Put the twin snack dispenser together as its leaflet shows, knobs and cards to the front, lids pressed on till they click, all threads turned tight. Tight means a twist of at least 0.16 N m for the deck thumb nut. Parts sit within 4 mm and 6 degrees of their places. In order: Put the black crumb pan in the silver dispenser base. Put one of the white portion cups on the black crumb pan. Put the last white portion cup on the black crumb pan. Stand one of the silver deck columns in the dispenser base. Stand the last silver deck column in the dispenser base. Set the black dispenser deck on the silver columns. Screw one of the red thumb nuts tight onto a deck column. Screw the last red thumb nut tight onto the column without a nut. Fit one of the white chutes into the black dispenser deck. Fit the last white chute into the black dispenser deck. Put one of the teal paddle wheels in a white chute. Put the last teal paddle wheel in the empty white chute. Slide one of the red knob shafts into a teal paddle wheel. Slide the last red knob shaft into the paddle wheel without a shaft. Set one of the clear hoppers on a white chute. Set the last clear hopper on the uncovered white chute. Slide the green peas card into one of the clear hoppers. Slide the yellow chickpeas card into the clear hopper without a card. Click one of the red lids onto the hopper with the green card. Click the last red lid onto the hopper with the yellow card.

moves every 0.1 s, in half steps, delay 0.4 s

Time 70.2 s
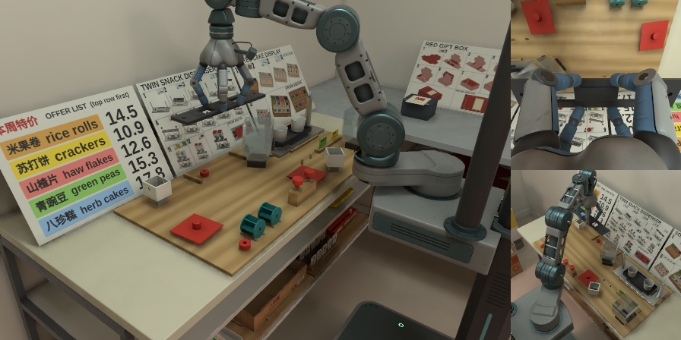C527 R484583525499600500401499489072t500454656i546500657m500545656r455500656e552533505

R571520614498500500500
R570520609500498498500
R570520611
R569522613500500500500
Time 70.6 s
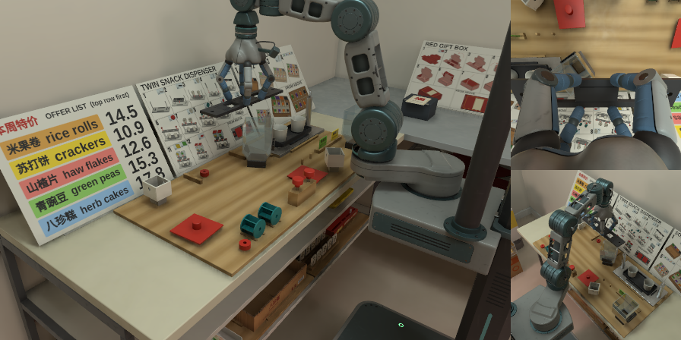C527 R499588549499600500401499487072t500454656i546500657m500545656r455500656e563529515

R569522613500500500500
R569522613
R568522611
R564520600
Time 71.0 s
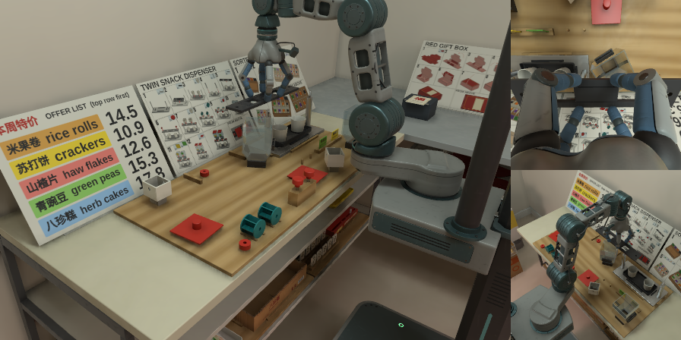C527 R514593573499600500401499486072t500454656i546500657m500545656r455500656e568529525

R555520586
R538522561502500500500
R524522540
R512514519
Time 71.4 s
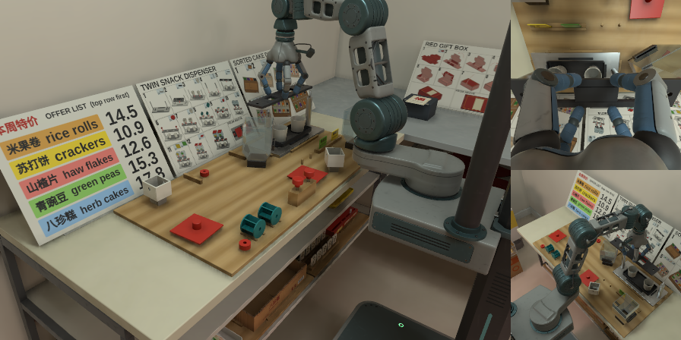C527 R529598596500600499401500486072t500454656i546500657m500545656r455500656e572531539

hold
hold
hold
hold
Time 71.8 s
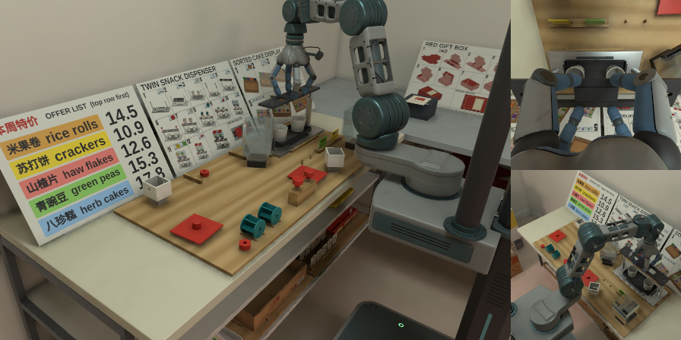C527 R535602606500600500401499486072t500454656i546500657m500545656r455500656e573532545

hold
hold
hold
hold
R500502500
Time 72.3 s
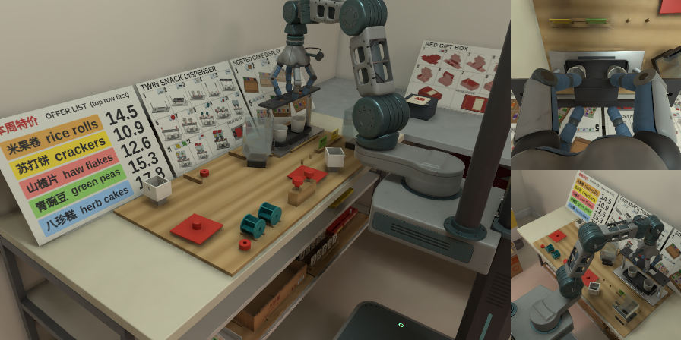C527 R535602606500600500401500486072t500454656i546500657m500545656r455500656e573532545

R498506498
R498508498
R498508500
R500510500
R500510500500498500500
R500510500
R500510500
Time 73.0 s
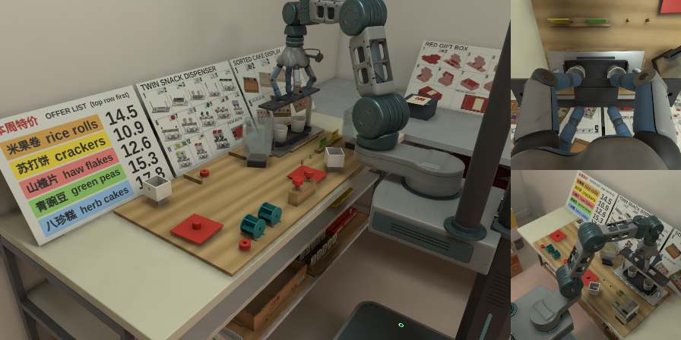C527 R534604606500600500401500486072t500454656i546500657m500545656r455500656e573532545

R500510500
R500510500
R500510500
R500510500
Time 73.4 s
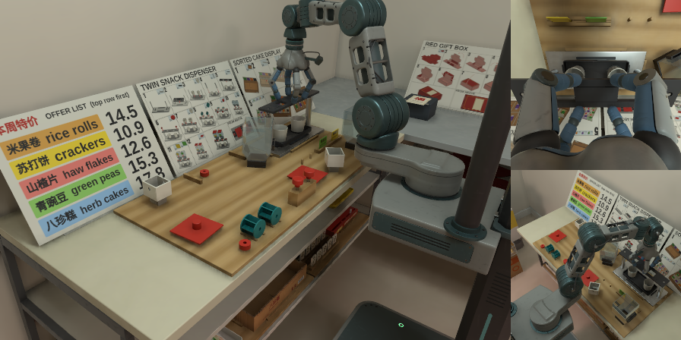C527 R534606606500600500401500485072t500454656i546500657m500545656r455500656e572533545

R500510500
R500510498
R500506498
R500502500
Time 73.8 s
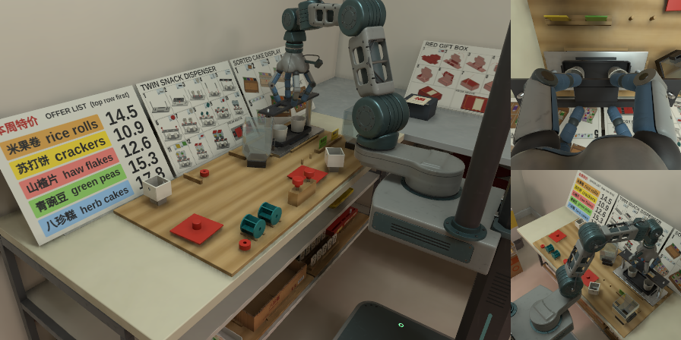C527 R534608606500600500401500485072t500454656i546500657m500545656r455500656e572533545

hold
hold
Rt500518495i472500491m500472491r528500491
Rt500506499i488500497m500489497r511500497
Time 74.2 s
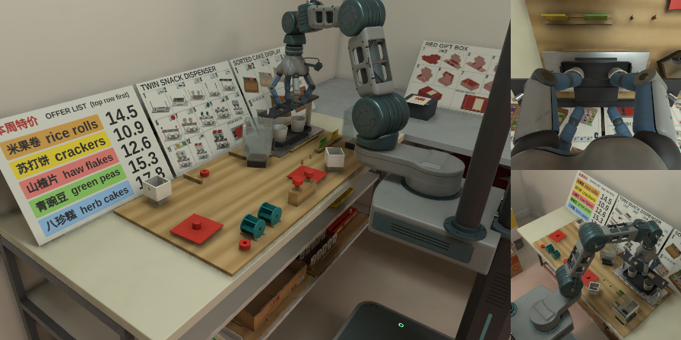C527 R534610606500600500401500485072t500454656i546500657m500545656r455500656e572533545

Rt500491501i507500501m500508501r492500501
Rt500486501i514500501m500515501r485500501
R500502500t500483501i517500501m500518501r482500501
Rt500491500i514500500m500513500
Ri505500500m500505500r495500500
Rt500501500
Ri498500500m500499500r501500500
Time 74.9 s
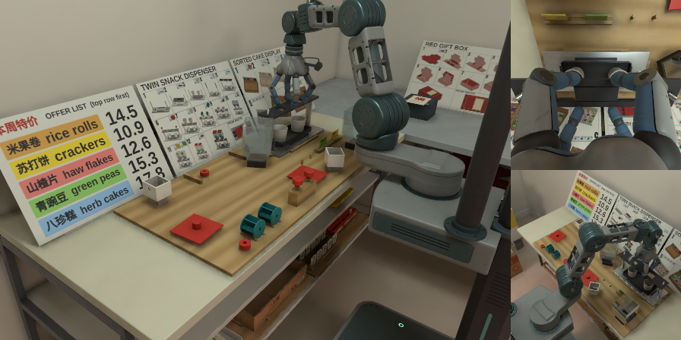C527 R534610606500600500401500485090t500444657i553500657m500553657r447500657e572533546

hold
Ri499500500
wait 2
R498478498t500512500i488500500m500488500r512500500
R492456490500498500500
R471448465500488500500t500512500i488500500m500488500r512500500
R446456439500476500500t500512500i488500500m500488500r512500500
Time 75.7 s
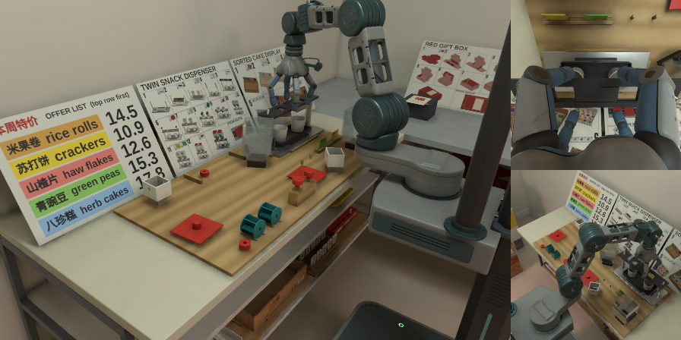C527 R534610606500600500401500485102t500439657i561500657m500561657r439500657e572533545

R423474420500464500500t500512500i488500500m500488500r512500500
R415488410500454500500t500512500i488500500m500488500r512500500
R412500405498448500500t500512500i488500500m500488500r513500500e465502455
R411504403498446500500t500510500i488500500m500488500r512500500e462504459
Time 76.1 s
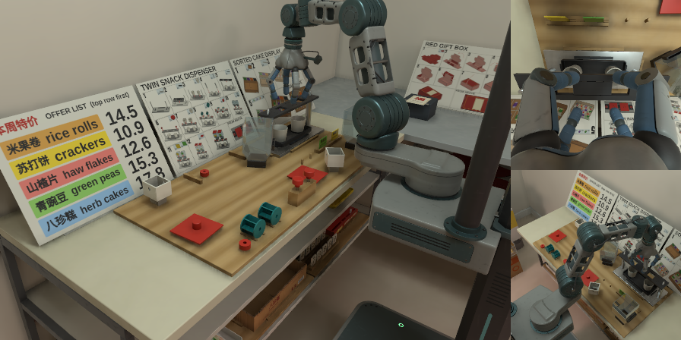C527 R530602601499600500402499479078t500452657i549500658m500549657r451500658e571531541

R411504401500446500500t500503499i495500498m500495498r506500498
R413504403500444500500t500510496i484500494m500484494r516500494
R413504403500442500500t500503499i495500498m500495498r505500498
R410506405500442500500t500510497i485500495m500485495r515500495
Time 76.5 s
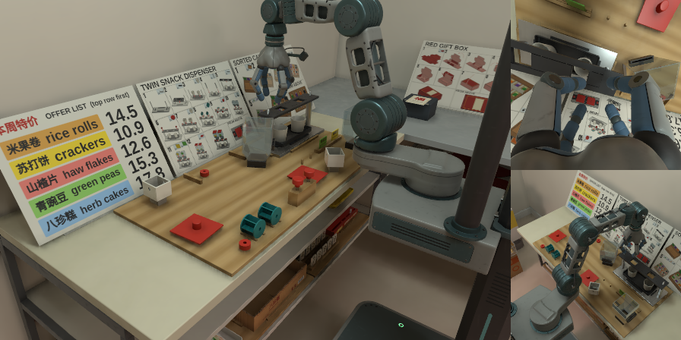C527 R512600582500600500415500447048t500468657i535500658m500535658r465500658e564532532

R412508405500444500500t500513494i479500490m500480490r521500490
R414512406500444502500t500499501i501500501m500501501r499500501
R418530408500446502500t500492504i512500506m500512506r488500506
R424554418500448502500
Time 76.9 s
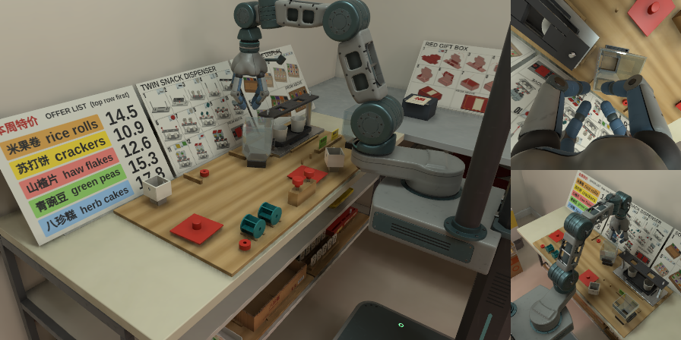C527 R493601561501600500444500417029t500475655i523500654m500523654r477500654e555534525

R439584433500450502500
R453602451500454502500t500498501
R471606471500466502500
R486598487500478502500
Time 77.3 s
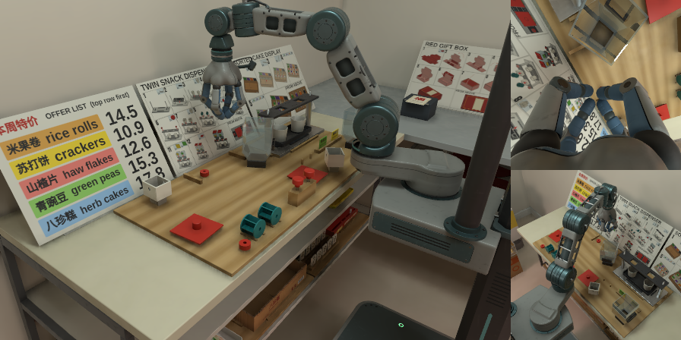C527 R475605541501600500482500402027t500476656i522500655m500522655r479500655e542540520

R495576497500490502500
R500552500
R502528500
hold
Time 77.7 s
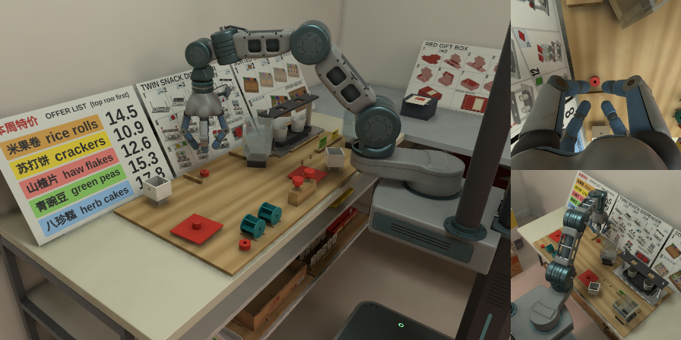C527 R466626531501600500512500401036t500473657i527500657m500527657r473500657e535547518

hold
R500498502500500500500
hold
hold
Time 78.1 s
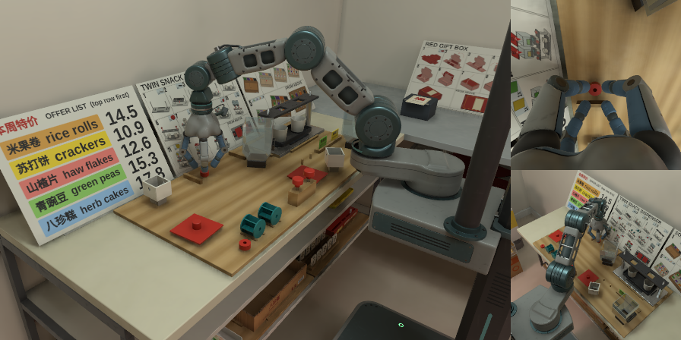C527 R466636531500600500515500401036t500473657i527500657m500527657r473500657e533548518

hold
hold
hold
R500514502
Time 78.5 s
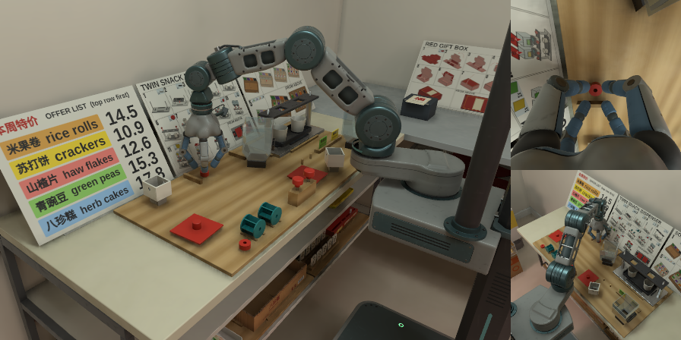C527 R466636531500600500515500401036t500473657i527500657m500527657r473500657e533548518

R500528502
R502532502
R502526502
R500514500
R500506500
hold
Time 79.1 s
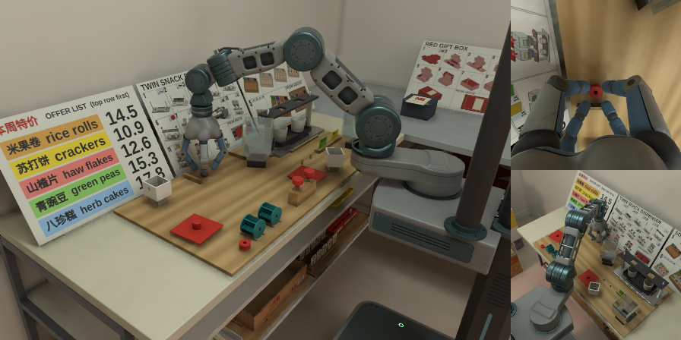C527 R466640531500600500515500401036t500473657i527500657m500527657r473500657e532550519

hold
Rt500506500i494500500m500494500r506500500
Rt500503499i497500499m500497499r503500499
Rt500510496i485500494m500485494r515500494
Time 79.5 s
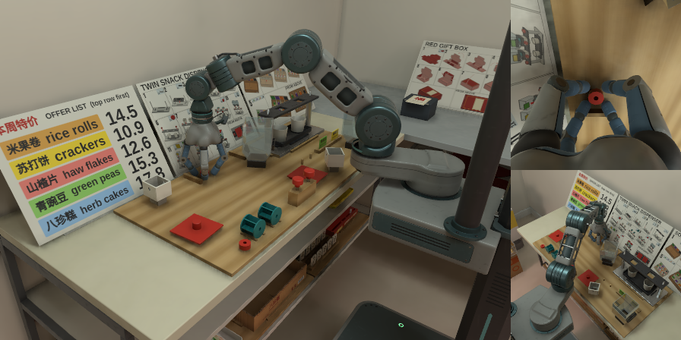C527 R466643531500600500515500401036t500473657i527500657m500527657r473500657e532550519

Rt500505500i495500500m500496500r505500500
Rt500500501i503500501m500501501r498500501
Rt500505497i490500495m500490495r511500495
R500500500t500514491i475500485m500475485r525500485
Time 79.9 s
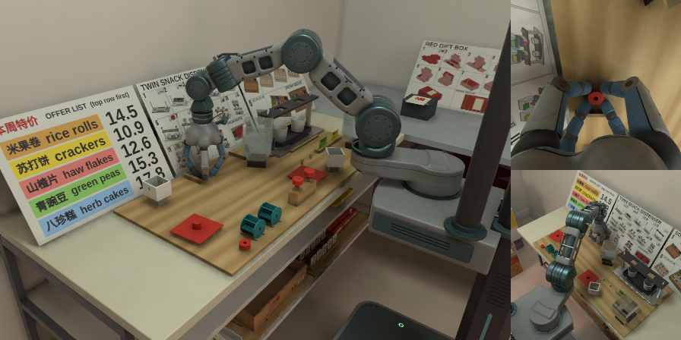C527 R466643531500600500515500401026t500478656i522500656m500522656r478500656e532550519

Rt500521487i467500478m500467478r533500477
Rt500519489i470500480m500469480r531500479
Rt500518490i470500481
Rr530500480
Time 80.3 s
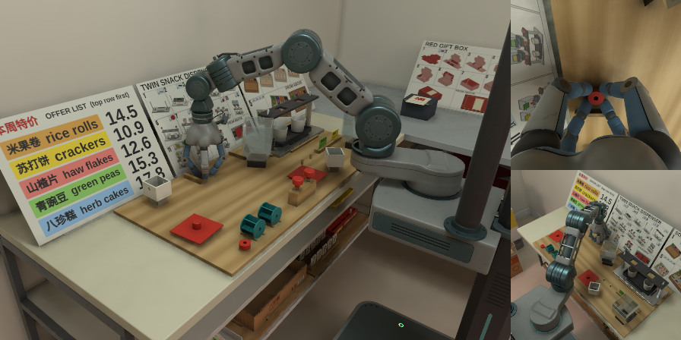C527 R466642531500600500515500401021t500480655i520500656m500520656r480500656e532550519

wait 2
R502474500
R503446503500498500500
R508418510500490500500
R518400520500484500500
